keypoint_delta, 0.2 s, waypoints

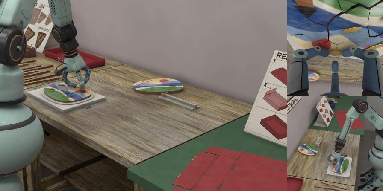R -258 627 1777, 20 97 17, -36 -9 93, 32, tips 0 -25 132, 22 14 132, -18 10 131. Base. Camera 660, 0 35 94, 100 -1 0

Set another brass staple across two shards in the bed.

R500500501503501493498500506t500497500i502501500m497502500 B500500500
